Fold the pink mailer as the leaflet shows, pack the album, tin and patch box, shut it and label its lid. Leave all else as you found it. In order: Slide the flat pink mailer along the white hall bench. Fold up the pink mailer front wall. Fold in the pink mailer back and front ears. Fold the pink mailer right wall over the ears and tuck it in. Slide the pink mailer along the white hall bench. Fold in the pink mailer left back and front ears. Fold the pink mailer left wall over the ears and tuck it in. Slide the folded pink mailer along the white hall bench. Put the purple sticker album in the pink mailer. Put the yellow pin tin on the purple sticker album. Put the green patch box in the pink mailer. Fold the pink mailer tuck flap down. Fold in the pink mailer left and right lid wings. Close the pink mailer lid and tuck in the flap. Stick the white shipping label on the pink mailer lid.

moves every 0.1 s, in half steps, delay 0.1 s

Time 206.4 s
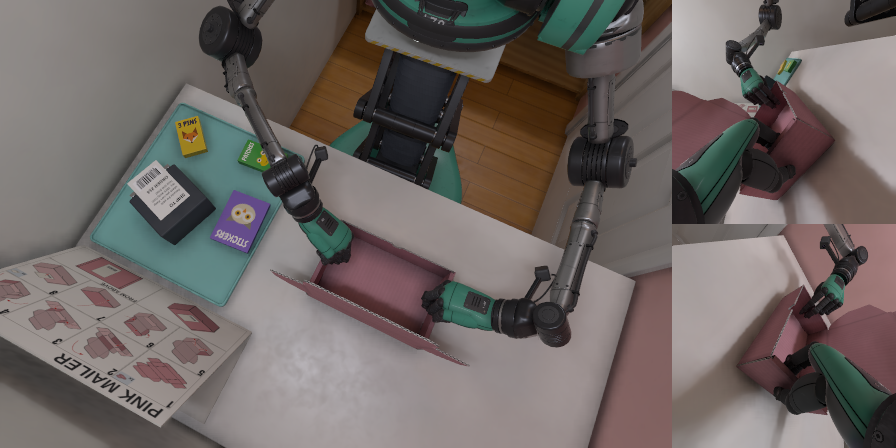C573 R490712296485595473588500453003t516538624i525556625m507557625r490543556l478541551e442673395 L542713270463592489581526447004t516466624i525447626m506447624r490457556l478458550e616680332

Rt500499500i501500500m499500500 Lt500500499i500499500m500499500
Ri501501500m499501500 Lt500501500
Rt500499500i501502500m500502500 Lt500501500i500498500m500498500
R500494500t500499500i500502500m501502500 L500494500t500502500i500498500m500498500
R500456500t500497499i500504499m501504499 L500456500t500503500i500496500m500497500
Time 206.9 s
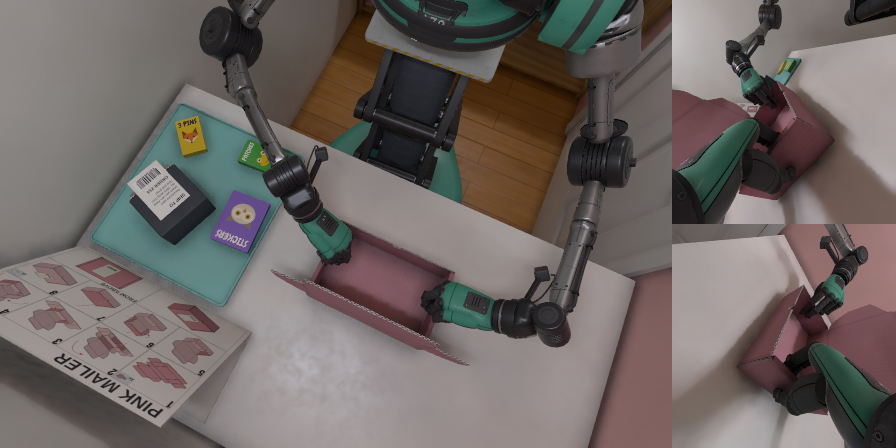C573 R490713296485595473588500452008t515536624i525558626m506559626r490543556l478541551e442673395 L542714269463592489581527447008t516468624i525445626m506445624r490457556l478458550e616680332

R500418500t500490500i500510500m500509499r500498504l500500503 L500418500t499508500i500491499m500489500r500502504l501502504
R501432502t500489500i499511499m499510499l500499503 L501432502t499509500i499486500m500487501r500501503l500501503
R501474502i499508500m499507500r500498507l501498506 Lt499505500i499489500r500502507l501502506
R500498500r500500504l500499503 Lr500501504l500501503
Rr500500502l500500503 Lm500498500r500500504l501502503
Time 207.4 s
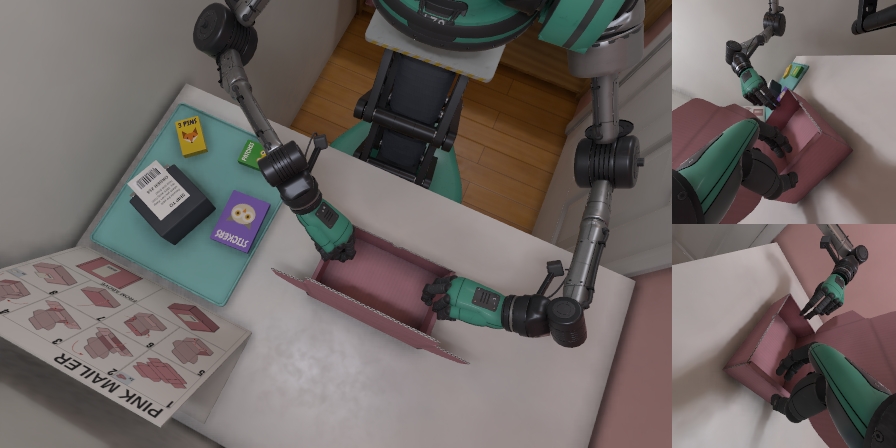C573 R490701297485595473588500452030t515525624i525570625m506570625r490541561l478540556e440670393 L543702270463592489581526447031t515477624i524431626m506431625r490459561l478460555e617678330

Ri499500500r500500502l500500502 Lr500500502l501501503
Lr500500502l501500502
R502498503r500500502 Lr500500502
R501496506r500500502l501500501 L499498503r500500502l500500501
R500496504 Lr500501501l500500501
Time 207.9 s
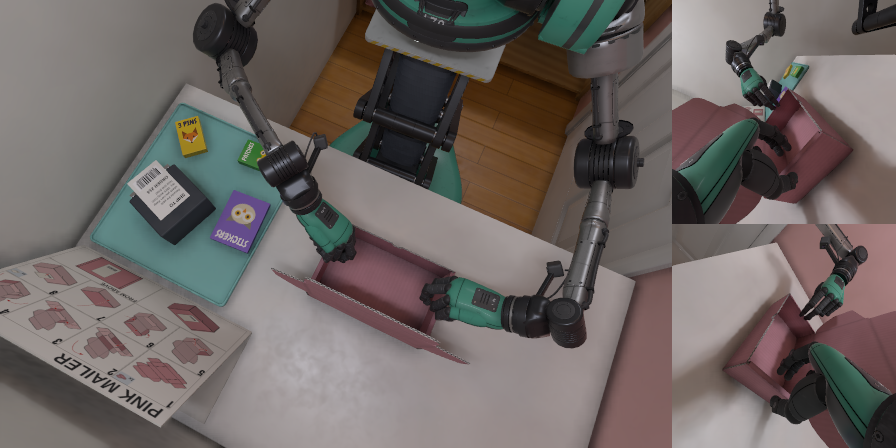C573 R491701297485595473588500453031t515524624i524570625m506570625r490541564l478540558e440670393 L542702270462592489581527447032t515477624i524430626m506430625r490459565l479461558e617678330

R499498503r500499501 Lr500501501
Rr500499501l500499501
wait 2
R500494500 L500494500
R500478500e506488503 L500478500e493484504
R500460500e515474506 L500460500e488468507
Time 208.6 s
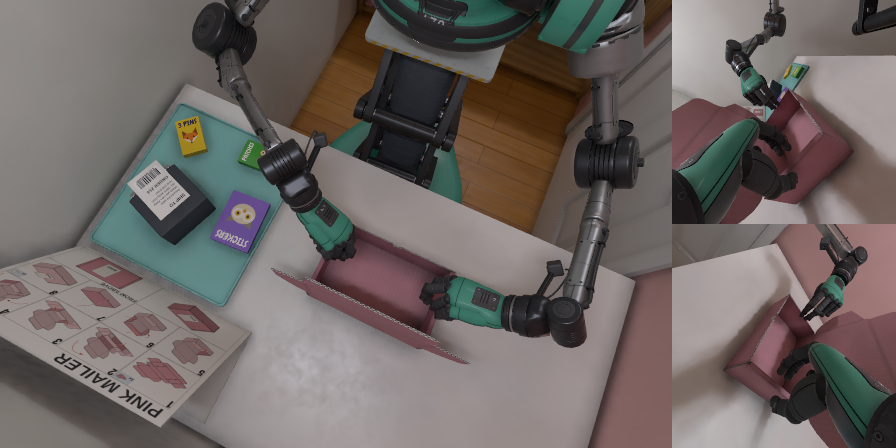C573 R490700297485595473588500453031t515524624i524570625m506570625r490540566l478539560e440669394 L542701270463592489581527447032t515477624i524430626m506430625r490460566l479461559e617678330

R501450502e517462506 L501450502e486456508
R502458503e515464506 L500458504e486456508
R501466502e515466506 L500466500e488460507
R499484498e512482505 L499484498e490476506
Re508498502 Le493494504
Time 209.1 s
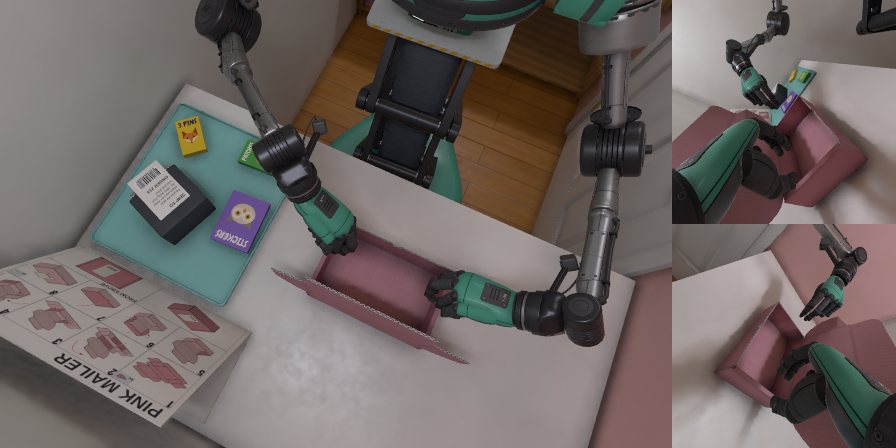C573 R490689297485595472588500453031t515524624i524570625m506570625r490540566l478539560e444661395 L542690270462592489581527447032t515477624i524430626m506430625r490460566l479461559e614668331

hold
hold
hold
hold
Rt500497501i500504501m500501501
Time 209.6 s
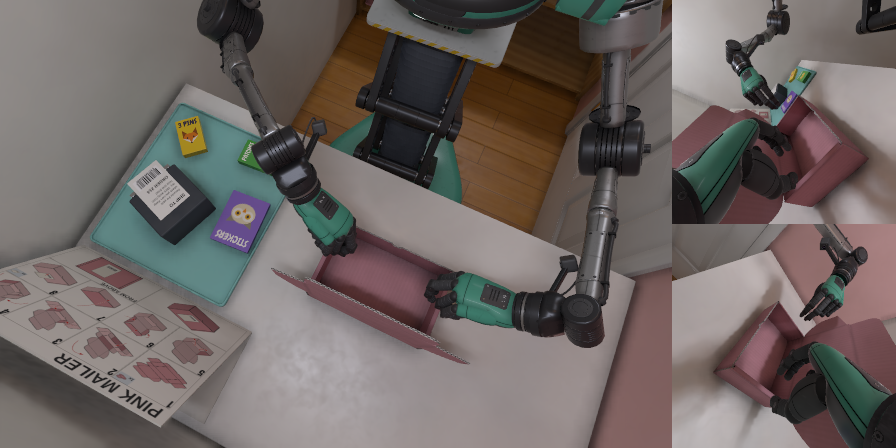C573 R490689297485595473588500453031t515524624i524570625m506570625r490540566l478539560e445661395 L542691270463592489581527447032t515477624i524430626m506430625r490460566l479461559e613667332

Rt499483502i501521500m500513501r500500503l501500502
Rt498463498i499537495m500529498r498510530l500501518
Rt499453489i498550484m498545491r495548548l496525542
Rt500457482i497536485m498547483r494578537l491565537
Rt500474484i498520489m498532485r496581509l491581508
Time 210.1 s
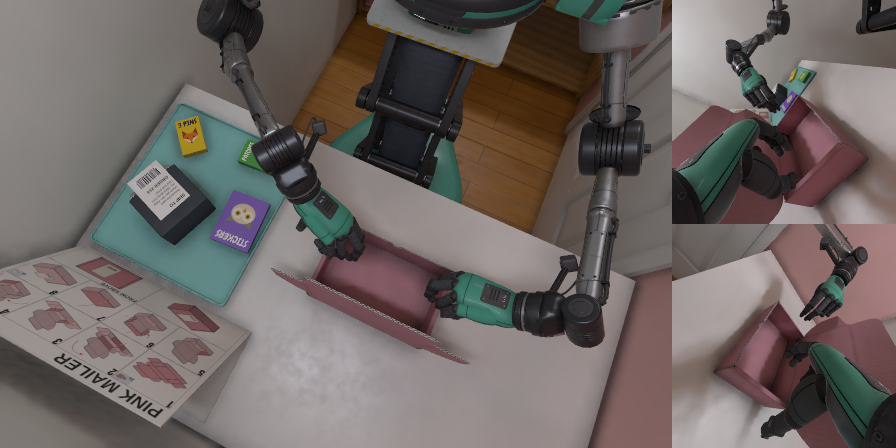C573 R490689297485595473588500452096t514476617i522620614m505614618r485580615l475561602e445661395 L542691270463592489581527447032t515477624i524430626m506430625r490460566l479461559e613667332

Rt501488490i499510493r502550490
Rm500505496r503519491l499526483
Rt501498497r503505496l500509491
Ri500501499m500501499l500505494 Lt500501500i500498500m500501499
Lt500509502i498488502m499511492
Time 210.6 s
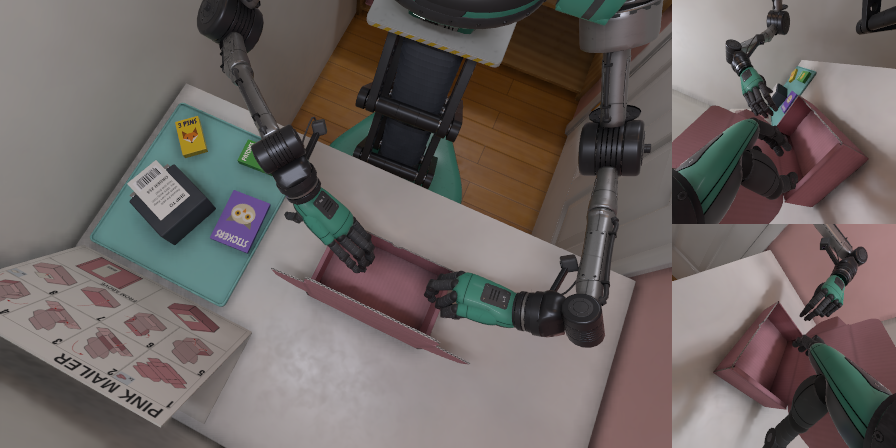C573 R490689297485595473588500453096t515464607i521630607m504630608r487630605l470623586e445661395 L542691270462592489581527447032t515477624i524430626m506430625r490460566l479461559e613667332

Lt500522502i497478502m499524475
Lt501528500i494473499m500523461
Lt500526497i493477496m501512462
Li494486496m501504474
Lt500508498i497493498m500501489
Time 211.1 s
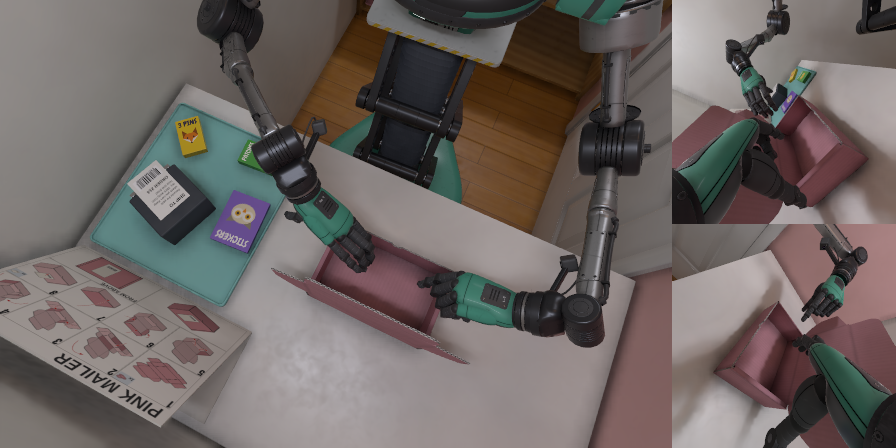C573 R490689297485595473588500452096t515464606i521630607m504630608r488630604l470624585e445661395 L542691270462592489581527447065t515507625i517399625m506455582r490460566l479461559e613667332

Lm500501495
hold
R497500502500504500500t500503503i500497503m500497503r500498503l501497504 L506500499499498498500t500497501i500503501
R480502513502520495500t500504505i500495505m500495505r500496505 L539500483496490484500t500491501i500508502
R459502525502536492500i500494505r500496504 L574502468492480470500t500486501i500511501
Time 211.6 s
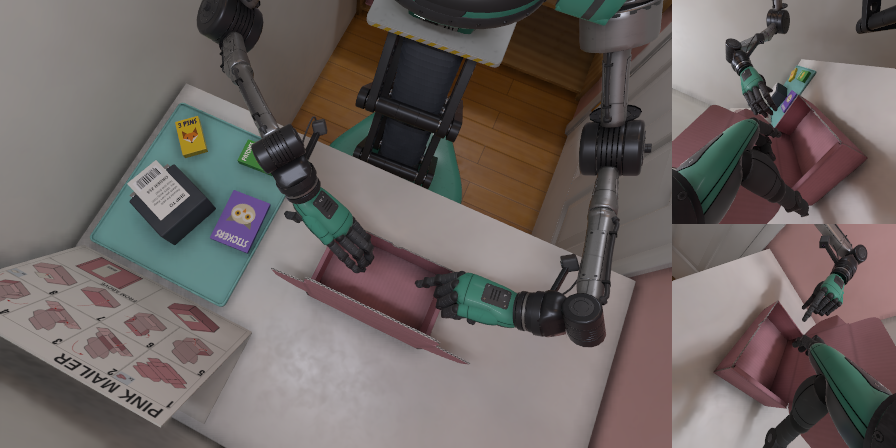C573 R490689298485595473587500450096t515465607i521629608m504629609r488630606l470622587e445661395 L544691269464593488582525448069t515511624i515396624m506456574r490460566l479461559e613667332

R448504529504546491500t500503504m500496503r500496503 L592502460489474465500t500487500i500512500
R446504530504548491500t500503501i500496502m500498500 L587502463490476466500t500489500i500511500
R449504528504546491500t500500499i500499500m500499501 L555500476493486479500t500488500i500512500
R449504524504546491500t500502500i500498501m500499501 L520500491497494490500t500486500i500514500
R448504522505546488500t500506504i500496502m500498501 Lt500487500i500512500
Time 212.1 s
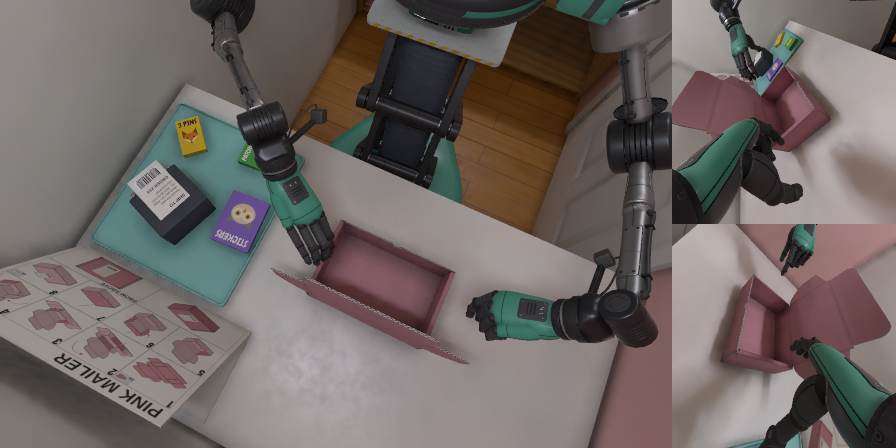C573 R477691305485597483560495420096t515469611i521622613m504624613r488625610l471620589e440662407 L563692261491597477593500463040t515490625i515415625m506456574r490460566l479461559e623662331

R445502521506546490500t500511506i500494503m500496501 L500500500500500500500t500490500i500512500
R444500520504546491500t500498500i500503499m500501500 L500498500t500501500i500502500
R444502518504548491500 Lt500491498i501512498m500500498r500500498l500500499
R443502516506550490500 Lt500499500i500503500m500500501r499500500l500500501
R439502514506552490500t500497498i500501499 Lt500497500m500500501r500500501
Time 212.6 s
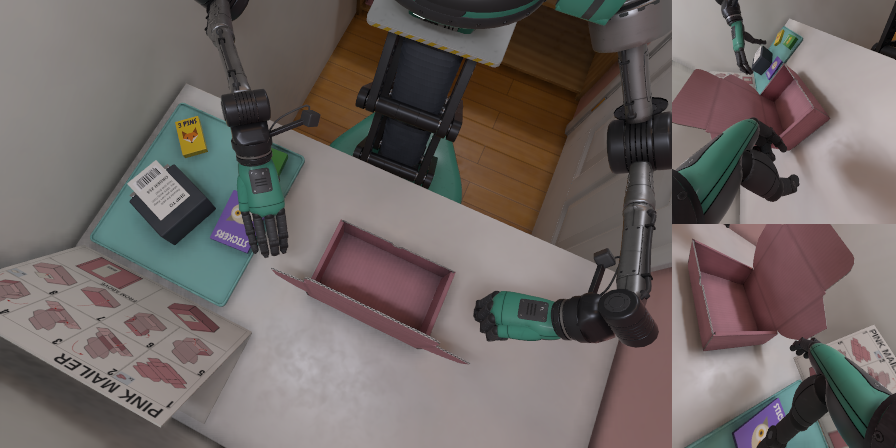C573 R461691311490599494515495401096t515470613i521624613m504624614r488625610l471620589e438663417 L563692260491597477593500463017t515477624i516432624m506456573r490460565l479461559e623662332

R435504511506554490500 Lt500496500i500503500m500500501r500500501l501500500
R435508511505556488500 Lt501483496i501516496m500500497r500500497l501499498
R444516511504550491500 Lt500498500i500502500m501500500r500500499l500500499
R455526509503540494500 Lt500504501i499494501m500500501r500500501l500500501
R467536507504526495500 Lr500500502
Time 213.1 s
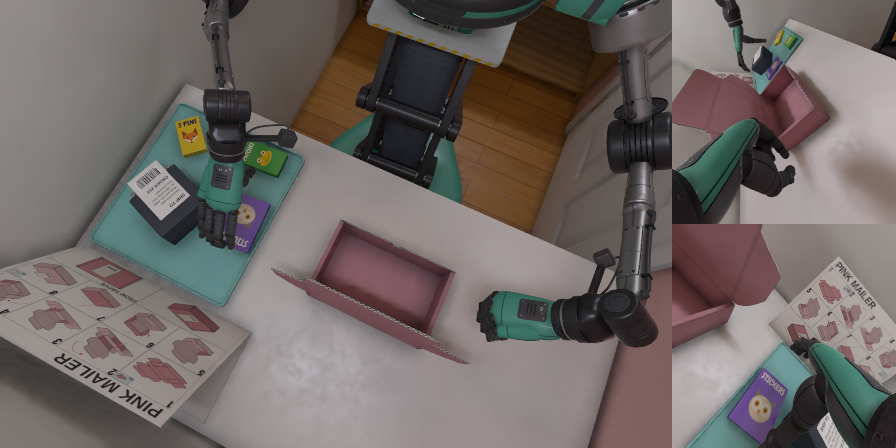C573 R446695314499600500470500405096t515469612i521623612m504624614r488625610l471620589e438664420 L563692260491597477593500463011t515472624i516435625m507457574r490460565l479461559e623662332

R480548505503516496500 Ll500500501
R491568500
R497582499500504500500
R500558500
hold
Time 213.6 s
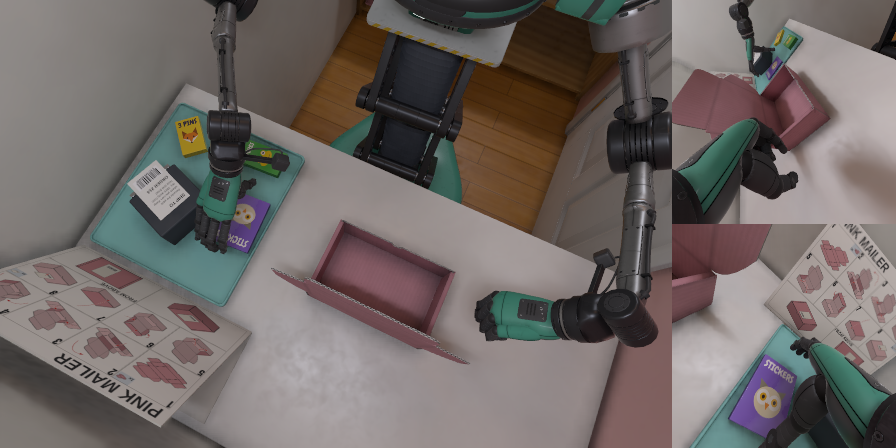C573 R443710315501600502462502407096t515469612i521624612m504624614r488625610l471620589e441667421 L563692260491597477593500463018t515476624i515430625m506456574r490460566l478461560e623662332

hold
R501498502
R501504502
R500524500
R499546498
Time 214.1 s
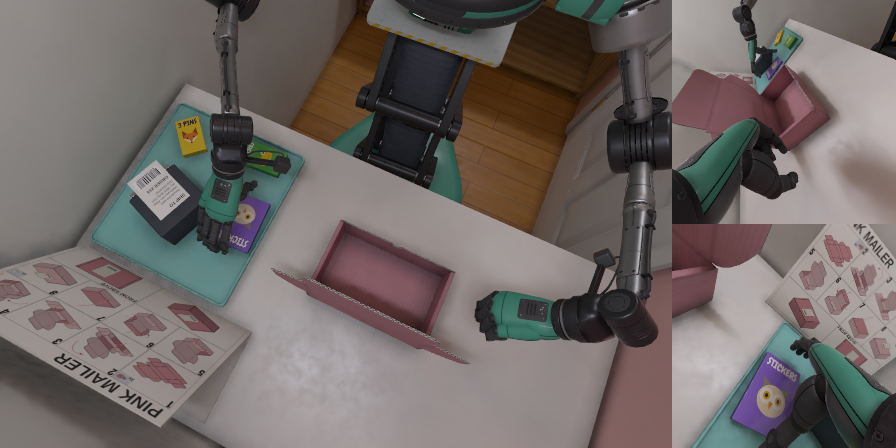C573 R443713315501600502462502407096t515469612i521624612m504624614r488625610l471620589e442669421 L563692260491597477593500463018t515476624i515430625m506456574r490460566l478461560e623662332

R500552500
R502542499
R500524500
hold
hold
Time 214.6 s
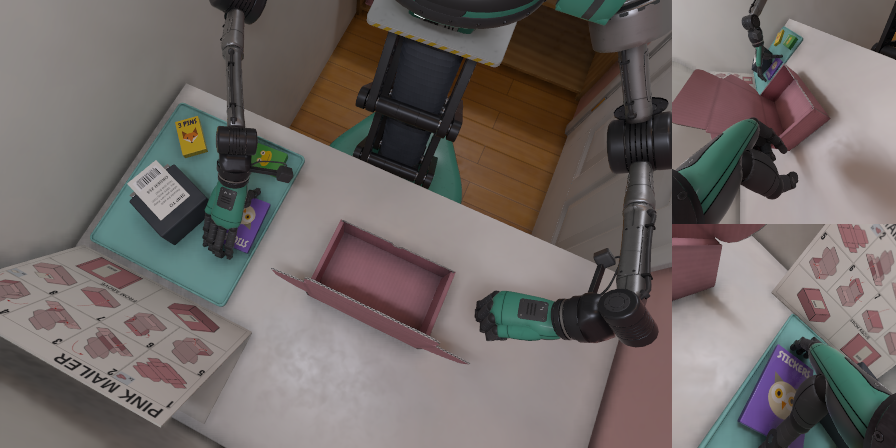C573 R443721314501600501462501407096t515469612i521624612m504626613r488625610l471620589e444671422 L563692261491597477593500463018t515476624i515430625m506456574r490460566l478461560e623662332

hold
R500498500t500503502i500498502m500496503r500497502l501497503
R500494500t500508505i500492506m500491507r500491506l501492508
R500492500t500512508i500488509m500487509r500488509l501488510
R499494503t500510506i500487509m500486509r500489508l500490508
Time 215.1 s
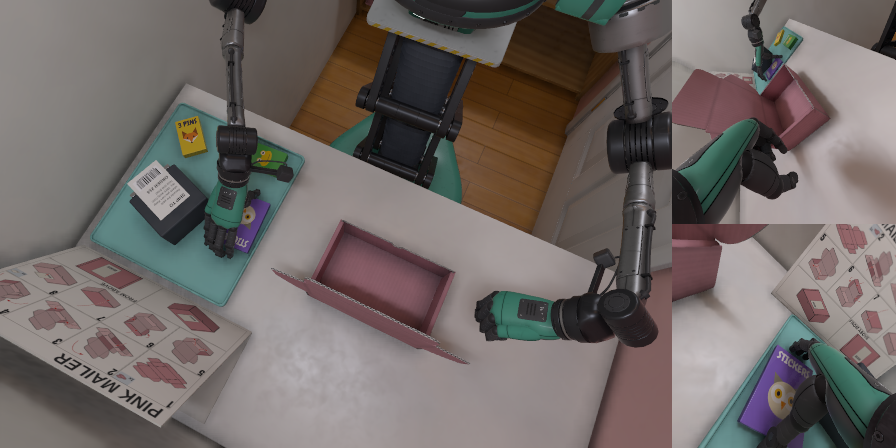C573 R443720314501600501462501407096t515476616i521617618m504622618r488618615l472612597e444671422 L563692260491597477593500463018t515476624i515430625m506456574r490460566l478461560e623662332

R499498503t500504503i500498501m500496501r500495504l500498502
Rt500500499i500497500m500497500r500497501l499501499
hold
R501500502t500506501i500493503m500494503r500495502l500497502
Rt500508503m499493503
